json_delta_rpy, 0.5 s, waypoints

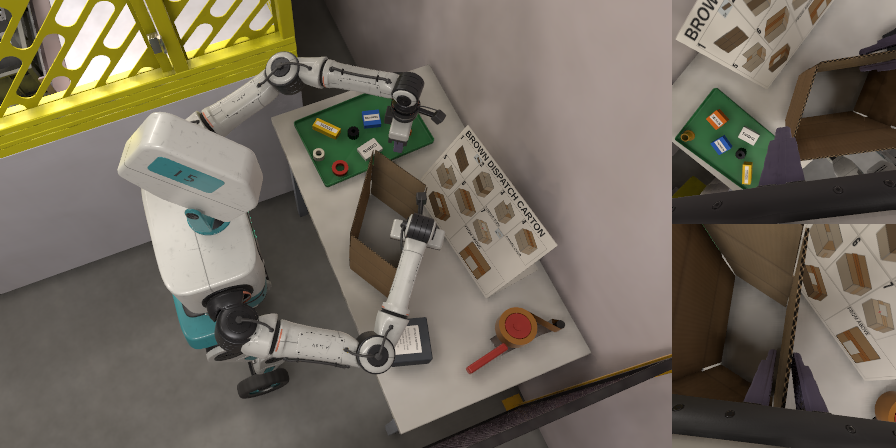R 551 -108 196, 15 21 -97, 83 -56 0, 24. L 581 115 327, 0 0 -100, -56 -83 0, 0. Base. Camera 180 -571 1664, 12 37 -92, 94 -33 -1

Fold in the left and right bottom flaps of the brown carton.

{"right": {"position": {"x": -19.2, "y": -24.9, "z": 113.1}, "rotation": {"roll": 0.0, "pitch": 0.0, "yaw": 0.1}}, "left": {"position": {"x": 0.0, "y": 0.0, "z": 1.0}}, "base": {"forward": -0.2, "left": 0.0, "turn_left": 0.0}}
